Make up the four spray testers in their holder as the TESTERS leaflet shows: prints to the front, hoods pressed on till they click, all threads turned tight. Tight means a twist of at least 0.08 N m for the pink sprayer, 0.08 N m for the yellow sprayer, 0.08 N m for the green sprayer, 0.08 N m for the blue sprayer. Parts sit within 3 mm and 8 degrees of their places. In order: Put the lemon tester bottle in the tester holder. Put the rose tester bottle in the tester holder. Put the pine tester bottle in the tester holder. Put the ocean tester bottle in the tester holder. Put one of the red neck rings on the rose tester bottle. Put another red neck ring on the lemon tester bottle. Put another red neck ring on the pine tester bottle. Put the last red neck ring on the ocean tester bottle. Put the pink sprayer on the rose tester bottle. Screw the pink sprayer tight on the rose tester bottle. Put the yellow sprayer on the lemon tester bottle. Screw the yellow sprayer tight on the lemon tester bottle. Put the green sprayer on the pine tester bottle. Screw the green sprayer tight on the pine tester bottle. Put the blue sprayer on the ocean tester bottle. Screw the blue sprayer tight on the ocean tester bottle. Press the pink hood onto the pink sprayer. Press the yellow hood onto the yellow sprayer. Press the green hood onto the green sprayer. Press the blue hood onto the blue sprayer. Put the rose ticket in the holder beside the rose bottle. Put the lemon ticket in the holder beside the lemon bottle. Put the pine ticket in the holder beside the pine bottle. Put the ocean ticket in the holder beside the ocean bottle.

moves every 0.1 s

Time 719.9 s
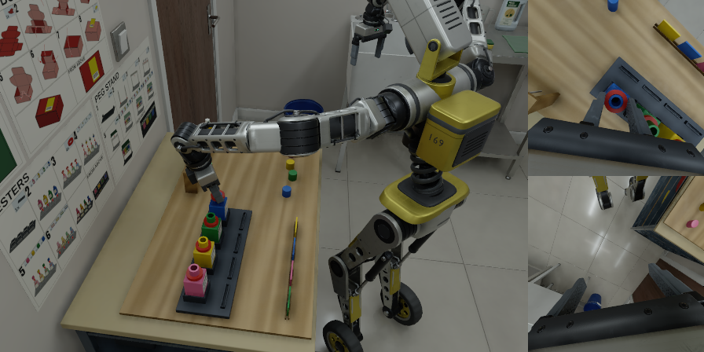C540 R592653600500600500418500443110e663598608 L471695466529595510534500406037e519621434

L500505500
L500506500
L500506500
L500505500
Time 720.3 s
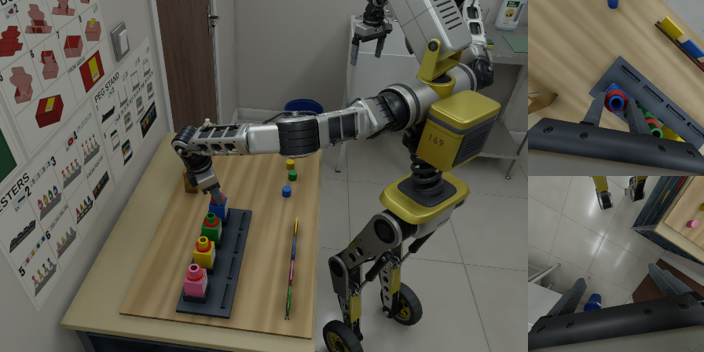C540 R592653600500600500418500443110e663598608 L471697466529595510533500406037e518622434

L500505500
L500504500
hold
hold
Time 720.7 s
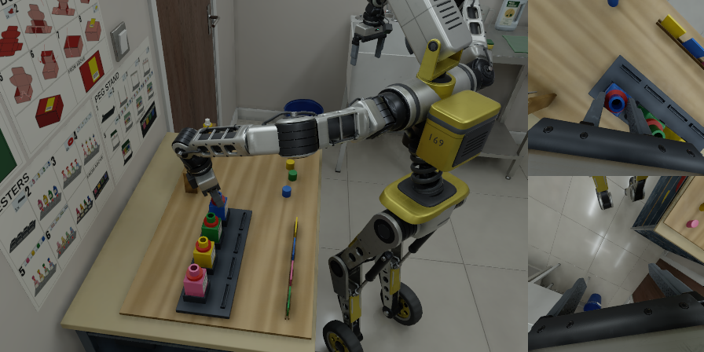C540 R592653600500600500418500443110e663598608 L471699466529595510534500406037e518623435

L500500500500500500519
hold
hold
hold
L500497500
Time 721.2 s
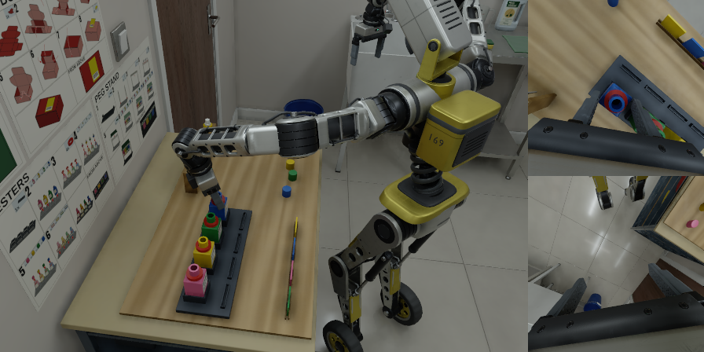C540 R592653600500600500418500443110e663598608 L471698466529595510534500406056e518623435

L500483501
L497469506500497501500
L489471527498485504500
L480480549495472506500
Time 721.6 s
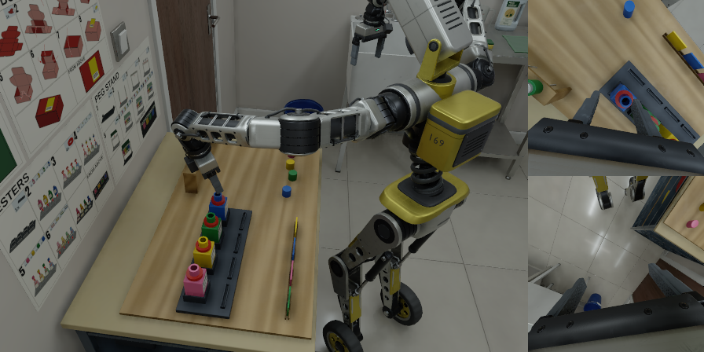C540 R592653600500600500418500443110e663598608 L468688474523596512548500412056e519621435

L475489560494465507500
L474495561493464508500
L478498554493468507500
L481501544494472505500e474567532
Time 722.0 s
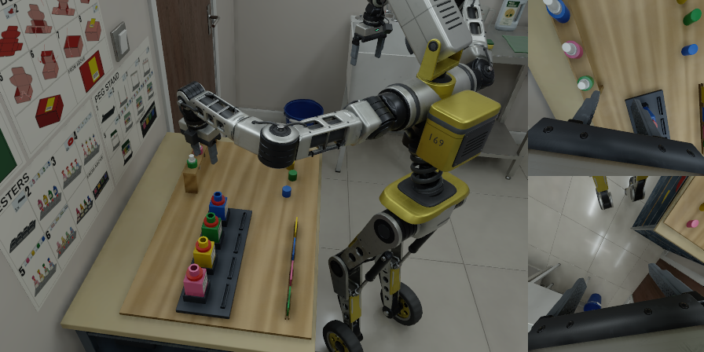C540 R592653600500600500418500443110e663598608 L459685498507599510584499445056e509635443

L480502542494472504500e477563545
L478502549493470503500e476545564
L479502553492471503500
L485504543494481502500
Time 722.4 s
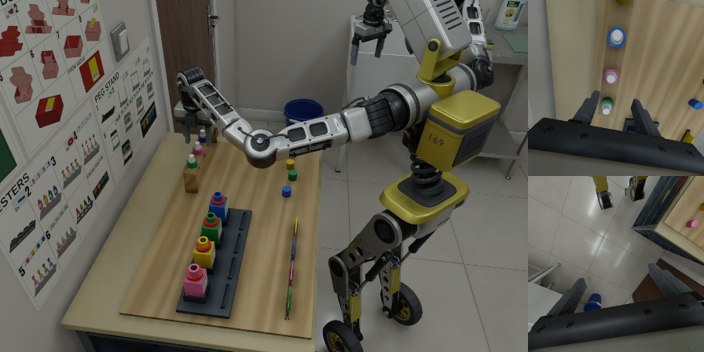C540 R591653601500600500418500443110e663598608 L451686520501600501599499484056e500655469

L491505527497492501500
L494505512
L497504505
L499503502
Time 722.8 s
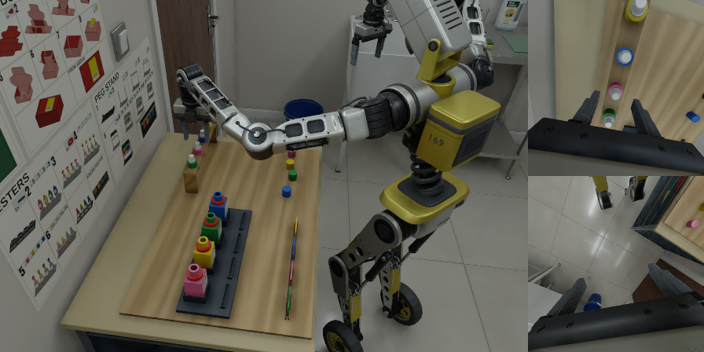C540 R592653600500600500418500443110e663598608 L449688525501600500599499487056e499656478

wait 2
L500500500
hold
L500503500
L500515499
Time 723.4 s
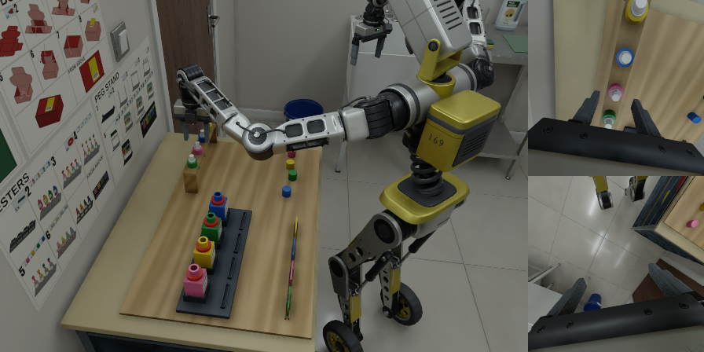C540 R592653600500600500418500443110e663598608 L449690525500600500599500487056e499657478

L500526499
L500527499
L500522500
L500512500
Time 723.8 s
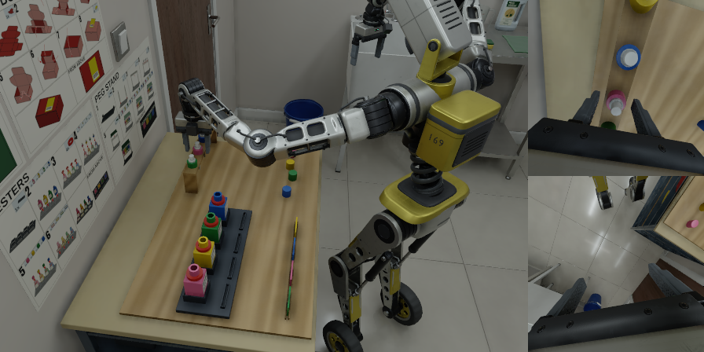C540 R592653600500600500418500443110e663598608 L449700525500600500599499487056e500661477

hold
hold
L500499500500500501468
hold
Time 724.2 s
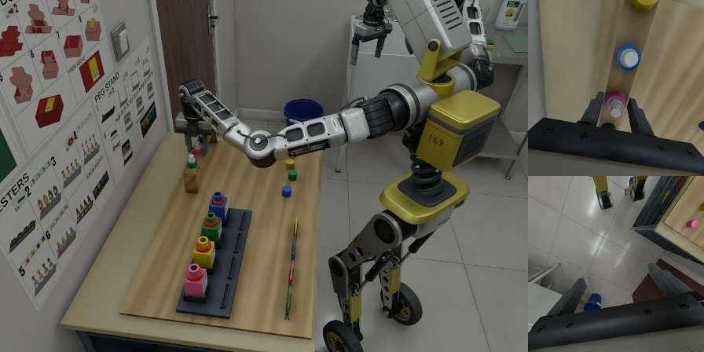C540 R592653600500600500418500443110e663598608 L449700525500600500599500487031e500661476

L500500500
hold
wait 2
L500484500500500500490
L500465500
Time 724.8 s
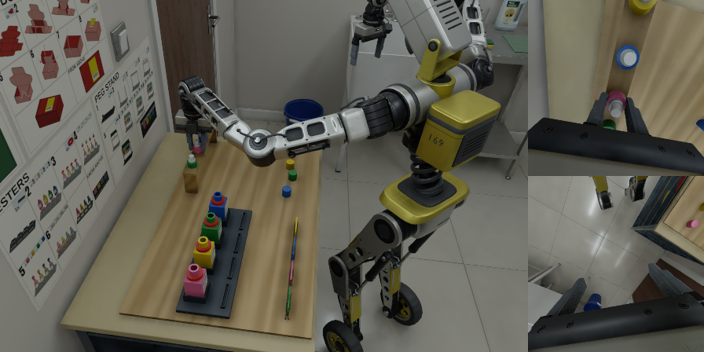C540 R591653600500600500418500443110e663598608 L449696525500600500599500487031e500660476

L500448500e494478507
L502441498e493469504
L509445487500496500500e496465486
L517456473500490500500e502465464
